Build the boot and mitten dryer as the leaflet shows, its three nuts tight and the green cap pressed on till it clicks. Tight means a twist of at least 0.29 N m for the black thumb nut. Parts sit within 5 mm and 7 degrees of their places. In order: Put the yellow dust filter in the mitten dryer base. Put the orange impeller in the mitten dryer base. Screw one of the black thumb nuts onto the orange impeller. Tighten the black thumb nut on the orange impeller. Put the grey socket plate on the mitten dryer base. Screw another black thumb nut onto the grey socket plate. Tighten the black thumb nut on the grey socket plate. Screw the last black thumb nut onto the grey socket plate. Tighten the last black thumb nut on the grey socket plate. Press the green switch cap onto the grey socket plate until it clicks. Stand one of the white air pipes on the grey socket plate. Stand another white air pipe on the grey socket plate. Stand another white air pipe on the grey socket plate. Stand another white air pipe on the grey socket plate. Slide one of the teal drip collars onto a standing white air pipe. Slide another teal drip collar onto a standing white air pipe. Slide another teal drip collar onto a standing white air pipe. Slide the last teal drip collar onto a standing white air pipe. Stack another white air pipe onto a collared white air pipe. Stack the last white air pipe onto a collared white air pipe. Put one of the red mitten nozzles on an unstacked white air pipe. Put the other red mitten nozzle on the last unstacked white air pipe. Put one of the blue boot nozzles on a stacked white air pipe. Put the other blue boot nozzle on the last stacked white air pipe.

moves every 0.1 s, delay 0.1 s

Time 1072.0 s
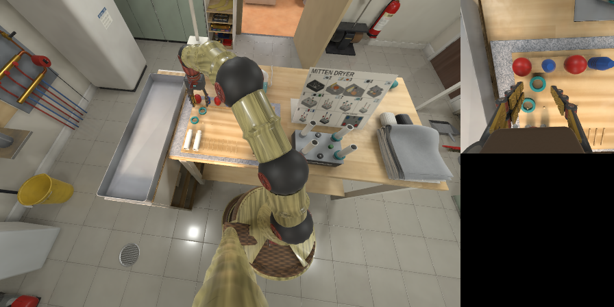C568 R455679403500600500599500488063e503566319

R501520499
R501519499
R501517499
R501515498
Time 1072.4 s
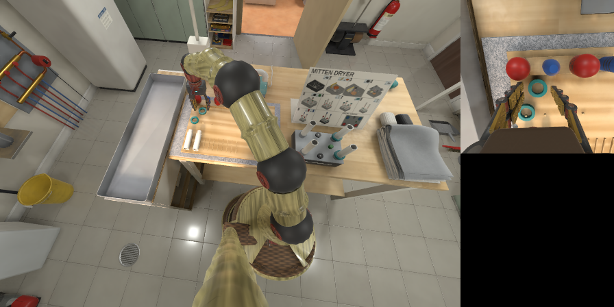C568 R455687403500600500599500488063e502569321

R501509498
R501502499
hold
R501497499500500500460
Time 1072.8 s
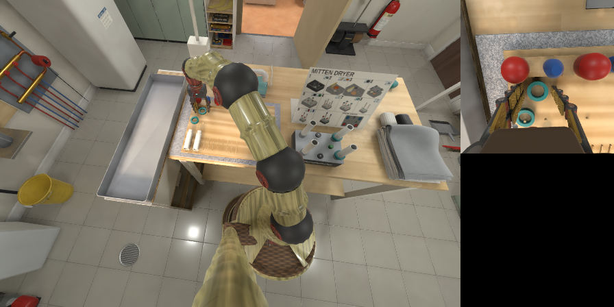C568 R455690403500600500599500488063e502571322

R501498499500500500460
R501498499500500500460
hold
R501497498500500500460
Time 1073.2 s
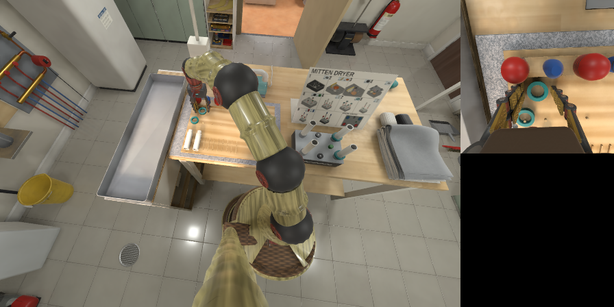C568 R455690403500600500599500488055e502571322

R501498498500500500460
R501498499500500500460
R501498499501500500490
R501498499501500500490
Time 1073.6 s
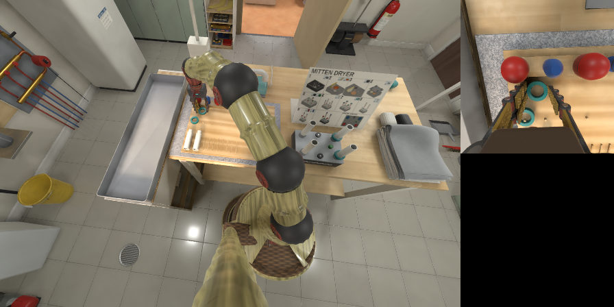C568 R455690403500600500599500488047e502571322

R501498498500500500490
R501498499
hold
hold
